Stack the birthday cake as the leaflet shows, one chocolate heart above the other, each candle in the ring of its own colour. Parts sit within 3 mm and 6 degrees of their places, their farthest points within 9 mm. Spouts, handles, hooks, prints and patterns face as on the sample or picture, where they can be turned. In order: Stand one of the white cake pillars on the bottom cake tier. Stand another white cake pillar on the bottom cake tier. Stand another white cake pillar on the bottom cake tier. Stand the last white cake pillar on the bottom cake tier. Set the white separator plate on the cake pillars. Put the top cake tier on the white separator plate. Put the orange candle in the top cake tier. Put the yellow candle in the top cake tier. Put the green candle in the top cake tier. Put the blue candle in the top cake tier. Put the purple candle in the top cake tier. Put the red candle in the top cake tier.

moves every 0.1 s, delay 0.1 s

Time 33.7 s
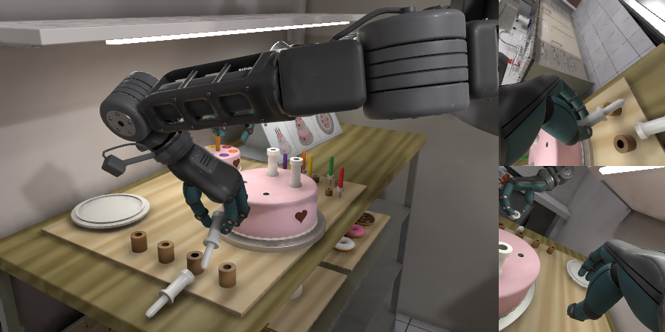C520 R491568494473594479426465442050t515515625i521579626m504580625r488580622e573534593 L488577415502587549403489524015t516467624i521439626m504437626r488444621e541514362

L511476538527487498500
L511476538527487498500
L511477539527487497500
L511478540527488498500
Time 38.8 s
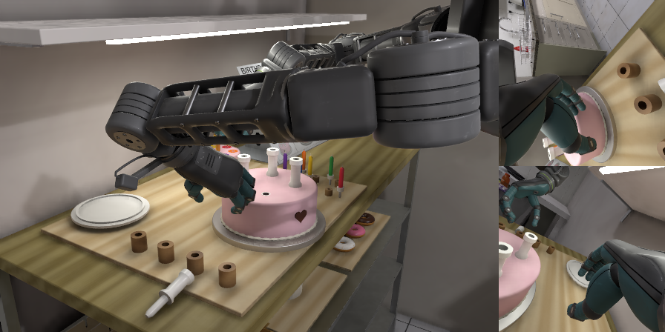C520 R491568494473594479426465442050t515515625i521579626m504580625r488580622e573534593 L485579422500579562404483521049t515485625i521421626m504421625r487421622e540519364

L482515473474513503500
L483516473474513502500
L483515474474513502500
L484514477476512503500
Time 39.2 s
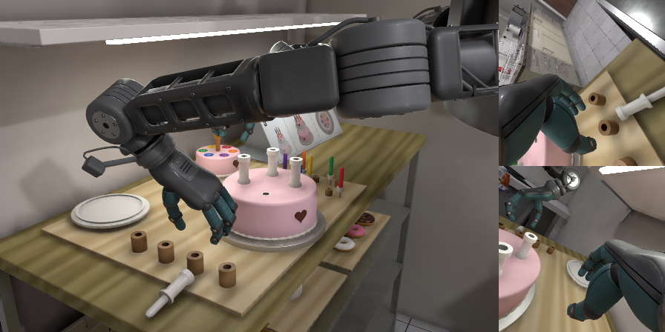C520 R491568494473594479426465442050t515515625i521579626m504580625r488580622e573534593 L477587408505597525411493545049t515485625i521421626m504421625r487421622e534517379

L486513479479510503500
L490511484484508502500
L494508490489505501500
L497504495494503500500
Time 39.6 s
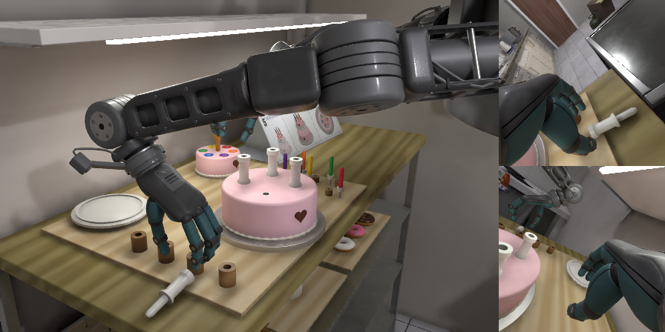C520 R491568494473594479426465442050t515515625i521579626m504580625r488580622e573534593 L473590401505600506416501554049t515485625i521421626m504421625r487421622e532519388

hold
hold
hold
L501507501500500501500t500493500i500506500m500505500r500505500
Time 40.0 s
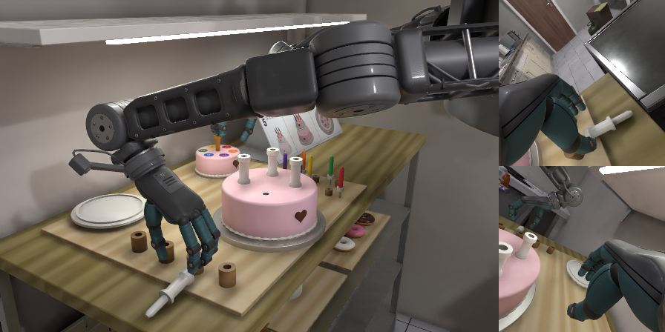C520 R491568494473594479426465442050t515515625i521579626m504580625r488580622e573534593 L473591401505600503416502555049t515485625i521421626m504421625r487421622e531519389

L501514501500499501500
L501519501i500506500m500505500r500505500
L501519501t500494500i500506500m500505500r500505500
L501515500i500506500m500505500r500505500
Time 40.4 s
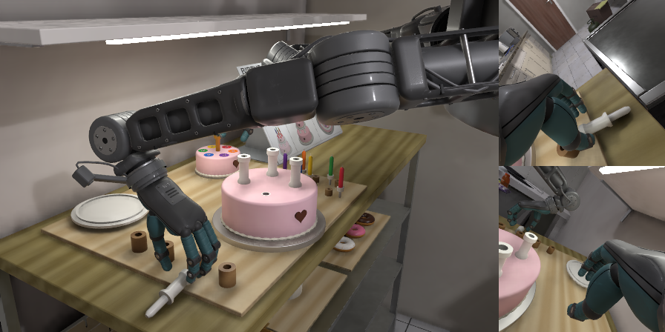C520 R491568494473594479426465442050t515515625i521579626m504580625r488580622e573534593 L474597401504600503416502554036t515478625i521428626m504427625r487426622e532523391

L500511499t500495500i500506500m500505500r500505500
L500506500t500495500i500506500m500505500r500505500
Lt500494500i500506500m500505500r500505500
Lt500494500i500506500m500505500r500505500
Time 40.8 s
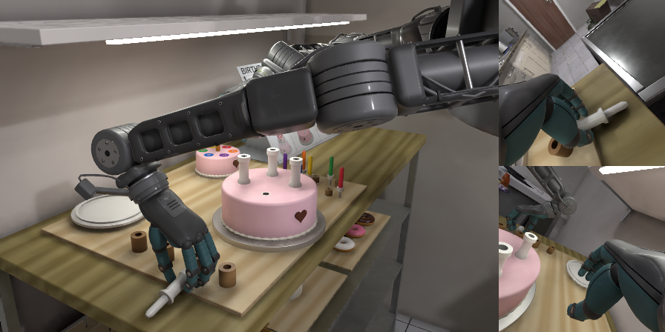C520 R491568494473594479426465442050t515515625i521579626m504580625r488580622e573534593 L474600401504600503416502554023t515472625i521436626m504433625r487433622e532525392

Lt500495500i500506500m500505500r500505500
Li500506500m500505500r500505500
Lt500494498i500503499m500501499r500508500
Lt501486495i500506497m500502498
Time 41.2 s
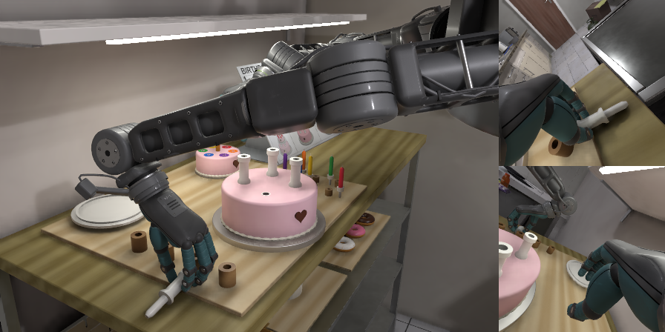C520 R491568494473594479426465442050t515515625i521579626m504580625r488580622e573534593 L474600401504600503416502554017t515470625i521440626m504436626r487441622e532525391

Lt502478493i499510496m500504498
Lt502479493i499512496m500506498
Li499513495
Li499514495m501508497
